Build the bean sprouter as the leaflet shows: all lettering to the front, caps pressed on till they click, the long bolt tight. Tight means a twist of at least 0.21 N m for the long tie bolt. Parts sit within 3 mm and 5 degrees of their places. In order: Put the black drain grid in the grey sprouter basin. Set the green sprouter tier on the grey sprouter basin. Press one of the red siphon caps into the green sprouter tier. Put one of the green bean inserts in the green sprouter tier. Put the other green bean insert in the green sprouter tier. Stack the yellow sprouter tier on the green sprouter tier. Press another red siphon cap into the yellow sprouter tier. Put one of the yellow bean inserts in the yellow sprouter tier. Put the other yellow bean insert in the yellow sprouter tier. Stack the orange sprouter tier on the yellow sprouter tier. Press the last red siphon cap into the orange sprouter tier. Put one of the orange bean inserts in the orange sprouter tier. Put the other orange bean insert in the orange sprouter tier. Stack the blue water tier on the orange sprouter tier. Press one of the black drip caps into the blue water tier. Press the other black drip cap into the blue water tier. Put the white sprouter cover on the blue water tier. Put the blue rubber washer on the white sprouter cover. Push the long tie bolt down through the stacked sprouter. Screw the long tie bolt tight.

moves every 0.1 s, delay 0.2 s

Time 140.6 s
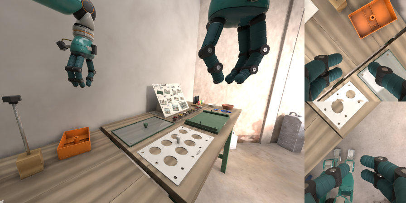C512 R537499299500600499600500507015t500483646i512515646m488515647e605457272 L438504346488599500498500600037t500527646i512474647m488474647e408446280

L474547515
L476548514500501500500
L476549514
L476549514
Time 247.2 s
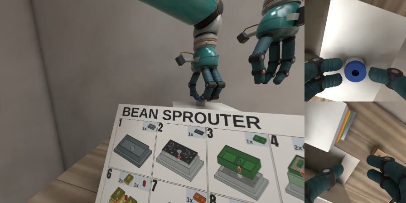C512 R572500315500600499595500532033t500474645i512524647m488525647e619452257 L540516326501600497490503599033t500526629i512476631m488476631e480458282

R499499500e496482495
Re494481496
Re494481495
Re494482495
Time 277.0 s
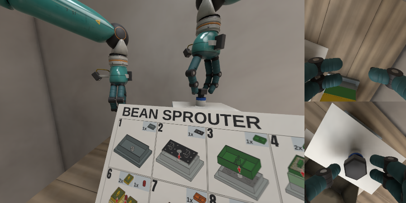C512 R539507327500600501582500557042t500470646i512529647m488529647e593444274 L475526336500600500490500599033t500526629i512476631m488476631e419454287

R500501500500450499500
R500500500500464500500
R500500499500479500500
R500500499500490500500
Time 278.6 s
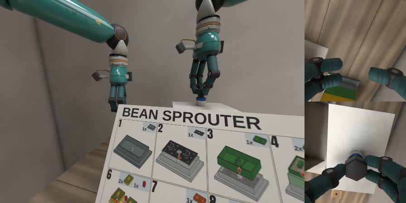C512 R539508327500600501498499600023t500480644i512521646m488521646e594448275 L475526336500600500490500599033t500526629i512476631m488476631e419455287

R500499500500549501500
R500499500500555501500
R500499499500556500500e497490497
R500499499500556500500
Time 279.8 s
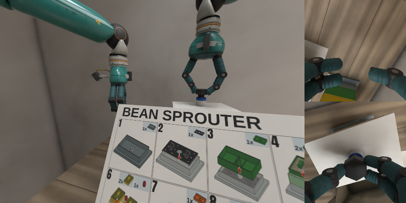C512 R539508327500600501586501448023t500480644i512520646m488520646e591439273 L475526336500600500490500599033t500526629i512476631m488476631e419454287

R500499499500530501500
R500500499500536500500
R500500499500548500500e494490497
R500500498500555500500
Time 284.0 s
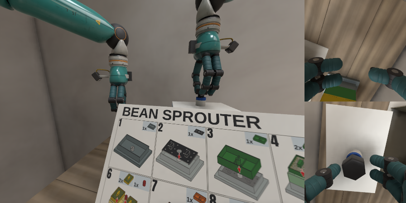C512 R539507327500600500499500400041t500470645i512529647m488529646e588434272 L475526336500600500490500599033t500526629i512476631m488476631e419454287

R499500500500443500500
R500502500500444500500
R501500501500444500500e504507502
R501499500500444500500
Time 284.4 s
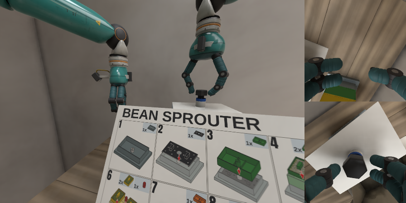C512 R539508327500600501580500440041t500470645i512529647m488529646e590439273 L475527336500600500490500599033t500526629i512476631m488476631e419455287

R500500500500445500500
R500500500501455500500
R500500500500466499500
R500500500500476500500
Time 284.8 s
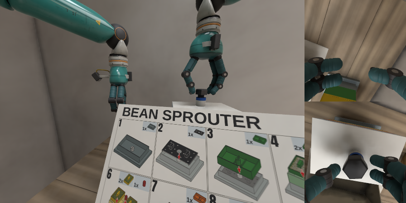C512 R539507327500600501598500518041t500470645i512529647m488529646e592442274 L475526336500600500490500599033t500526629i512476631m488476631e419454287

R499500500500484500500
R500500500500492500500e499497499
R500500499500497500500
hold
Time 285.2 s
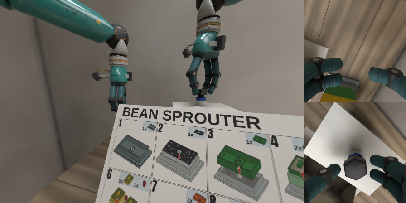C512 R539508327500600501584499554041t500470645i512529647m488529646e593444274 L475526336500600500490500599033t500526629i512476631m488476631e419455287

R500501500t500504500i500496500m500496500
Rt500512500i500488500m500489500
Ri500488500m500489500
Rt500502500i500498500m500499500
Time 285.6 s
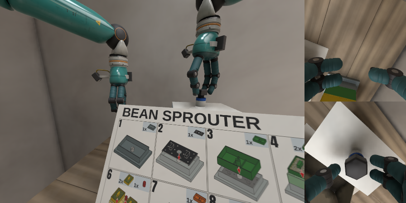C512 R539508327500600501582499557040t500471645i512528647m488528646e592443274 L475527336500600500490500599033t500526629i512476631m488476631e419455287

Rt500508497i500493497m500495498
Rt500517492i500486494m500487495
R499500500500501500500t500523489i500481492m500482493
R500499500500508500500i500482493
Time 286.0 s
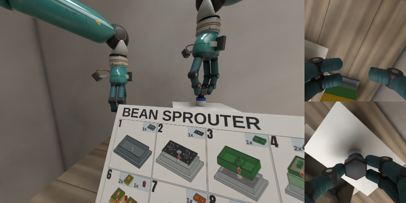C512 R539508327500600501583499557025t500479645i512522647m488521646e592443274 L475527336500600500490500599033t500526629i512476631m488476631e419455287

R500499500500518500500t500523490i500480493m500482494
R500499501500534500500m500484495
R500499501500548500500t500517493i500484495m500489497
R500499501500555501500i500485495m500490497
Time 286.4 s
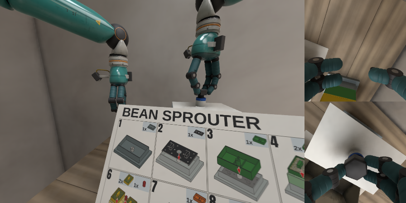C512 R539508327500600501592499540022t500480644i512521646m488518645e592443274 L475526336500600500490500599033t500526629i512476631m488476631e419455287

R500499501500557501500t500519492i500483494m500488496e496490497
R500499500500557500500t500522491i500481493m500486495
R501499500500556500500t500523490i500480493m500485495
R501499500500556500500m500486495
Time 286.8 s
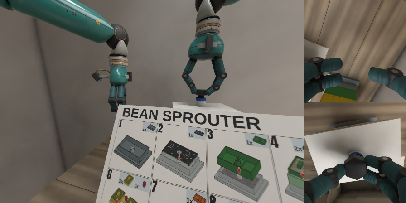C512 R539508327500600501592500461022t500480644i512520646m488518645e591440273 L475527336500600500490500599033t500526629i512476631m488476631e419455287

R501499500500557500500e495489497
R501500499500557500500
R501500499500554500500
R501500499500541500500
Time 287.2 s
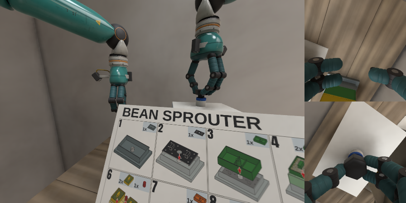C512 R539508327500600501533501406021t500480645i512520646m488517645e589436272 L475526336500600500490500599033t500526629i512476631m488476631e419454287

R502500499500530500500
R502500498500536500500e493491498
R501500498499548500500
R501500498499555500500
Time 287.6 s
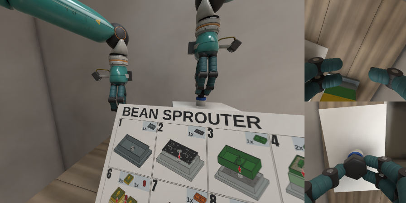C512 R539508327500600501475501403021t500480645i512520646m488517645e587433271 L475526336500600500490500599033t500526629i512476631m488476631e419454287

R501500497499556500500
R500500497500556500500
R500500497499556500500e489487495
R500500497499557500500
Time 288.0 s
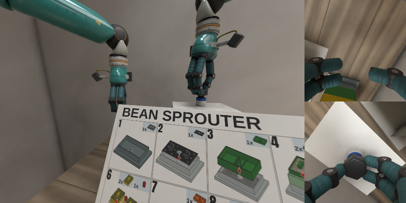C512 R539508328500600501413500451021t500480645i512520646m488517645e584429270 L475527336500600500490500599033t500526629i512476631m488476631e419455287

R499500497499554500500
R499500497499537500500
R499500497499519500500
R498500497499513500500
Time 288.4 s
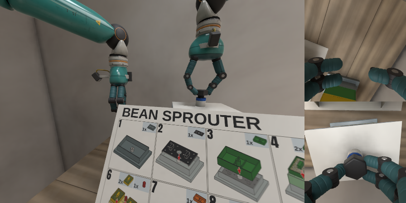C512 R539508328500600501404499527021t500480645i512520646m488517645e579424268 L475527336500600500490500599033t500526629i512476631m488476631e419455287

R498500497500512500500t500518493i500485495m500490497
R498500497500507500500t500506498i500495499m500497499
Rt500499500i500501500m500501500
R498500497499500500500t500498500i500502500m500502500
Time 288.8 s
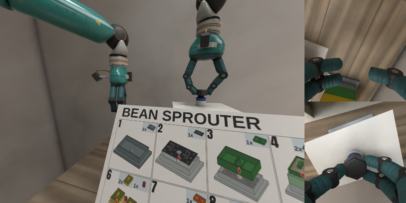C512 R539508328500600502411499546022t500480645i512520646m488517646e578423268 L475527336500600500490500599033t500526629i512476631m488476631e419455287

Rt500497500i500503500m500503500
Rt500496500i500504500m500504500
Rt500493500i500506500m500509500
Ri500505500m500510500
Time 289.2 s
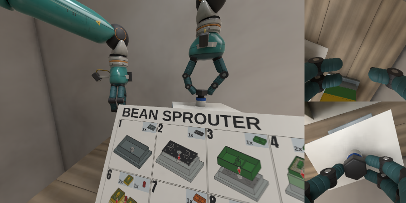C512 R539508328500600501412499547028t500476645i512523647m488521646e578423268 L475527336500600500490500599033t500526629i512476631m488476631e419455287

Rm500507500
Ri500502500m500502501
hold
hold
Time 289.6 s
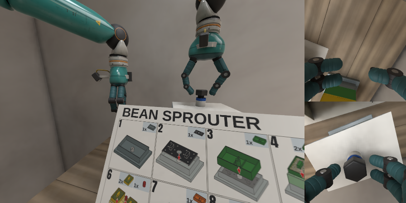C512 R539508327500600501411499546041t500470645i512528647m488529646e577423268 L475527336500600500490500599033t500526629i512476631m488476631e419455287

R500500500500492500500
R500500500500481500500
R500500500500465500500
R500499500500452500500
R500500500500446500500
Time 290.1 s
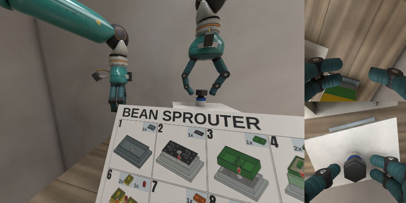C512 R539508327500600501404500528042t500470645i512529647m488529647e578424268 L475527336500600500490500599033t500526629i512476631m488476631e419455287

R500500500501444500500
R500500500501444500500e509509503
R500500500500444500500
R500500501500444500500
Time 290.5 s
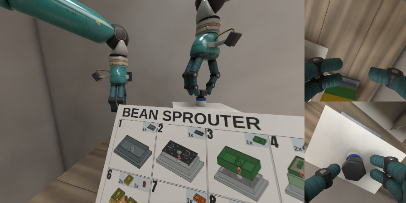C512 R539508327500600501413500451042t500470645i512529647m488529647e583428270 L475527336500600500490500599033t500526629i512476631m488476631e419455287

R501500501500444500500
R501500500500443500500e506508502
R500500500500443500500
R500500500501444500500
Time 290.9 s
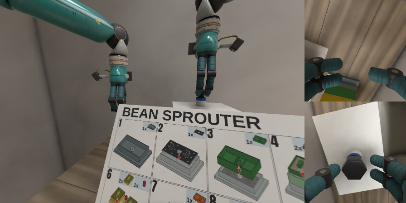C512 R539508327500600500478500402042t500470645i512529647m488529647e587433271 L475526336500600500490500599033t500526629i512476631m488476631e419454287

R500501500500444500500
R500500500500444500500
R500500500500444500500e504507502
R500500500501444500500
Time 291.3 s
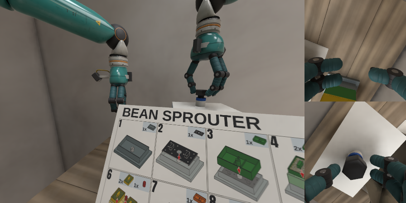C512 R539508327500600500558500418042t500470645i512529647m488529647e589437272 L475527336500600500490500599033t500526629i512476631m488476631e419455287

R500500500501444500500
R500499500500444500500
R501500500500445499500e502507502
R500500501500451499500
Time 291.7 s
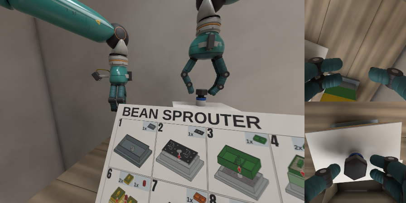C512 R539508327500600501599500488042t500470645i512529647m488529647e592440273 L475526336500600500490500599033t500526629i512476631m488476631e419454287

R500500500500459500500
R500501500500471500500
R500500500500482500500
R499500499500491500500
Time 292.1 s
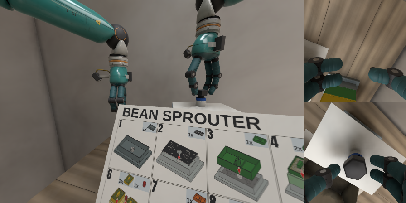C512 R539508327500600501585499552042t500470645i512529647m488529647e593444274 L475527336500600500490500599033t500526629i512476631m488476631e419455287

hold
hold
Rt500503501i500496500m500495500
Rt500511501i500488500m500487500
Rt500511500i500488500
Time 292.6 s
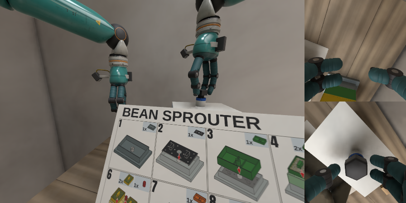C512 R539508327500600501578499562042t500470645i512529647m488529647e593445274 L475527336500600500490500599033t500526629i512476631m488476631e419455287

Rt500503499i500498499m500497499
Rt500508496i500493497m500493497
Rt500518492i500486494m500486494
R499499500500501500500t500523490i500481493m500481493
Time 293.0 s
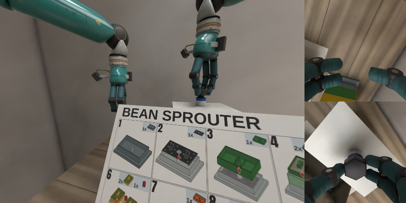C512 R539508327500600501579499562027t500477646i512522647m488521647e593445274 L475526336500600500490500599033t500526629i512476631m488476631e419455287

R500499500500508500500m500482493
R500499500500518500500t500522490i500480493m500481493
R500499501500534500500t500522490m500483494e497492498
R500499501500548501500m500485494
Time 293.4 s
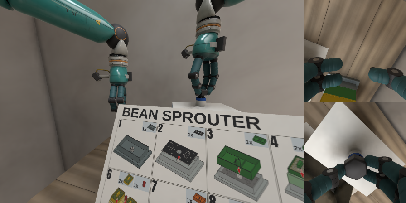C512 R539508327500600501581499558022t500480644i512521646m488518646e593445274 L475526336500600500490500599033t500526629i512476631m488476631e419455287

R500499501500555501500
R500499501500557500500
R500499501500557500500e494488497
R501499501500556500500
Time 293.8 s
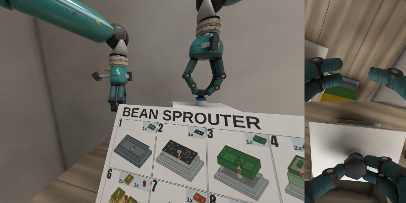C512 R539508327500600500599500488021t500480644i512520646m488517645e592442274 L475526336500600500490500599033t500526629i512476631m488476631e419454287

R501499500500556500500
R501499500500557500500
R501499500500557500500
R501499499500554500500
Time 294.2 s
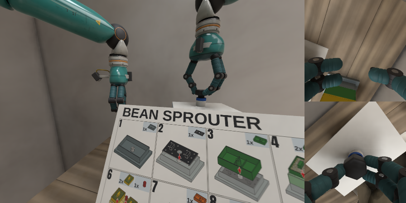C512 R539508327500600501558501418021t500480644i512520646m488517645e590438273 L475527336500600500490500599033t500526629i512476631m488476631e419455287

R502499499500541500500e495490497
R502499499500530500500
R502499499500536500500
R502499498500549500500
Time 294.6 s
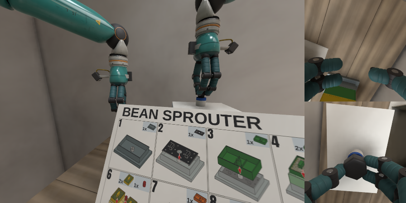C512 R539508327500600501497501400021t500480644i512520646m488517645e588434272 L475526336500600500490500599033t500526629i512476631m488476631e419454287

R501499498499555500500
R501499498499556500500
R501499497499556500500e489486495
R500499497499556500500
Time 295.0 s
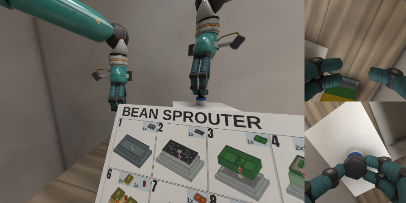C512 R539508328500600501429500429021t500480644i512520646m488517645e586431271 L475526336500600500490500599033t500526629i512476631m488476631e419454287

R500499497499557499500
R500500497499554500500
R499500497500540500500
R499499497500526500500
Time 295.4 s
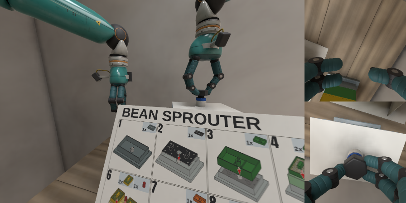C512 R539508328500600501400500505021t500480644i512520646m488517645e581426269 L475527336500600500490500599033t500526629i512476631m488476631e419455286

R499499497499518500500
R499499497499514500500t500517493i500485495m500489496
R498499497499508500500t500506498i500495499m500496499
Rt500499500i500501500m500501500
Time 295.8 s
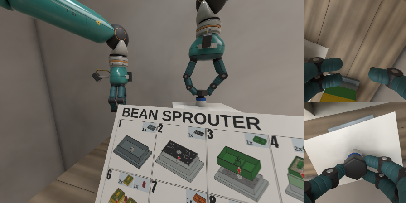C512 R539508328500600501409499542021t500480644i512520646m488517645e578424268 L475527336500600500490500599033t500526629i512476631m488476631e419455286

Rt500498500i500502500m500502500
Rt500497500i500503500m500503500
Rt500496500i500504500m500504500
R499501498t500493500i500506500m500509500
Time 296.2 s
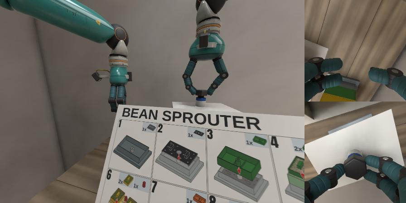C512 R539508328500600501412499547026t500477645i512522646m488519646e578423268 L475527336500600500490500599033t500526629i512476631m488476631e419455287

R500501499m500510500
Rm500507500
Ri500502500m500502500
hold
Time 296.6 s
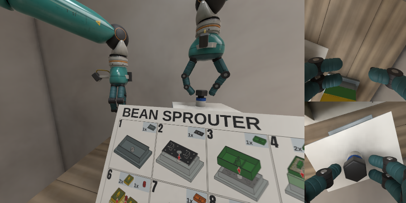C512 R539508327500600500411500546040t500471645i512528646m488528646e578423268 L475527336500600500490500599033t500526629i512476631m488476631e419455287

hold
R500500499501492500500
R499499499501481500500
R499499500500465500500
R500500500500452499500
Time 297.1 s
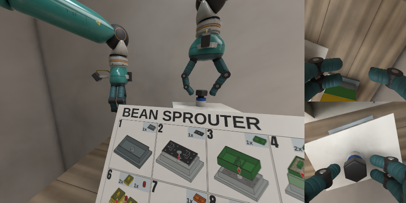C512 R539508327500600501408499539042t500470645i512529646m488529646e578423268 L475527336500600500490500599033t500526629i512476631m488476631e419455287

R501501500500446499500
R500500500500444500500
R500500500500444500500
R501500500500444500500e508509503
